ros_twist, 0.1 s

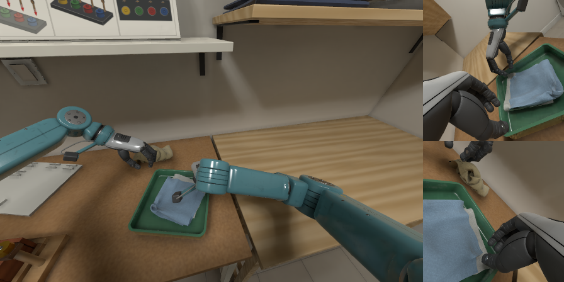R 507 -40 64, 6 0 -100, 100 6 6, 18, tips 17 40 124, 21 73 126, 4 73 125. L 586 146 127, -1 -14 -99, 2 99 -14, 28, tips 15 -26 125, 21 -69 125, 4 -69 125. Base. Head -12 38. Camera 202 -18 501, 77 -16 -62, -21 -98 0

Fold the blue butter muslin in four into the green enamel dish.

right_twist: {linear: {x: -0.007, y: 0.022, z: 0.011}, angular: {x: 0.00, y: 0.01, z: 0.17}}
right_gripper: {position: 0.028}
right_thumb: {thumb_x: 0.000, thumb_y: 0.000, thumb_z: 0.000}
right_index: {index_x: 0.000, index_y: 0.000, index_z: 0.000}
right_middle: {middle_x: 0.000, middle_y: 0.000, middle_z: 0.000}
left_twist: {linear: {x: 0.000, y: 0.000, z: 0.000}, angular: {x: 0.00, y: 0.00, z: 0.00}}
left_gripper: {position: 0.019}
left_thumb: {thumb_x: 0.000, thumb_y: -0.065, thumb_z: -0.011}
left_index: {index_x: 0.000, index_y: 0.041, index_z: -0.010}
left_middle: {middle_x: 0.000, middle_y: 0.012, middle_z: -0.010}
cmd_vel: {linear: {x: 0.000, y: 0.000}, angular: {z: 0.00}}
head: {pan: 0.00, tilt: 0.00}
